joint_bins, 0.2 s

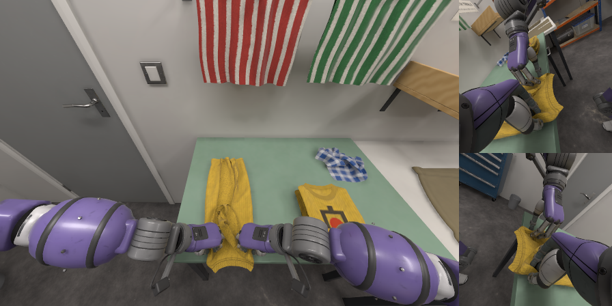R joints 44 55 -69 132 36 -49 5, 274 -61 817, 1 1 -100, 38 93 1, 12, tips 15 32 124, 21 58 125, 4 59 125, -13 55 122. L joints 85 53 -115 131 22 -37 37, 275 57 818, 0 -1 -100, -36 93 -1, 10, tips 15 -33 124, 20 -58 126, 4 -58 125, -13 -57 122. Torso joints 467. Base. Head 0 45. Camera 150 0 1358, 71 0 -71, 0 -100 0

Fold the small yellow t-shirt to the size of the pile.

129 126 128 127 128 126 128 13 128 130 128 128 127 128 128 126 128 128 125 127 128 127 128 128 129 128 128 1 128 125 128 129 131 127 128 130 128 128 130 128 128 128 128 128 128 128
